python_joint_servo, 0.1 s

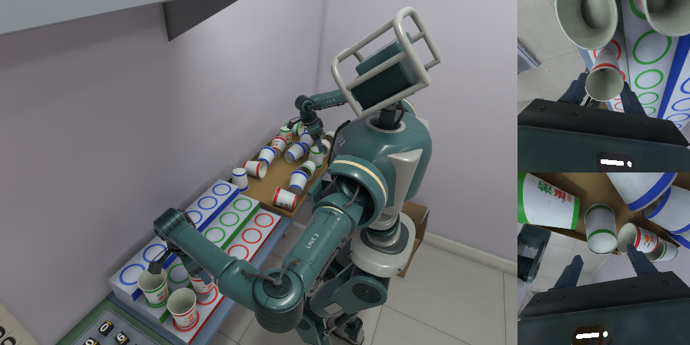R joints 77 69 -83 120 -92 109 12, 320 -336 968, -29 -24 -93, 65 -76 0, 80. L joints 116 91 -119 104 -78 91 73, 336 448 984, -12 -21 -97, 87 -49 0, 60. Torso joints 429. Base. Camera -64 815 1703, 41 -69 -60, -86 -51 -1
right.servo_j([1.341, 1.197, -1.455, 2.102, -1.609, 1.899, 0.213])
right.gripper.move(0.080)
left.servo_j([2.019, 1.591, -2.071, 1.813, -1.356, 1.594, 1.276])
left.gripper.move(0.060)
torso.move(0.429)
base.move(0.000, 0.000, 0.000)

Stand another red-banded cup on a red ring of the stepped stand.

right.servo_j([1.299, 1.197, -1.473, 2.097, -1.654, 1.845, 0.207])
left.servo_j([1.995, 1.583, -2.083, 1.822, -1.369, 1.555, 1.293])
left.gripper.move(0.058)
